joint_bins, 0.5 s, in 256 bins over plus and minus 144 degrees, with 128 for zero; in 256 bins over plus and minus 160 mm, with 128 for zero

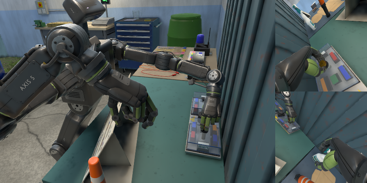R joints 131 83 -91 101 100 -91 6, 403 -420 382, 0 0 -100, 97 26 0, 46, tips 15 16 124, 24 77 126, 6 77 125, -10 40 66, -21 39 59. L joints 79 4 -77 37 108 -73 -69, 594 -19 95, 0 0 -100, 7 100 0, 20, tips 16 -29 124, 24 -63 125, 6 -65 125, -10 -43 56, -22 -41 51. Torso joints 465. Base. Camera 543 -759 660, -30 83 -48, 95 31 -5

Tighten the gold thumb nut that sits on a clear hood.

128 128 128 128 128 128 128 122 128 128 128 128 128 128 128 128 128 128 128 128 128 128 128 132 138 116 154 112 149 180 87 128 137 129 128 120 129 128 122 129 128 130 133 128 129 132 127 128 128 128
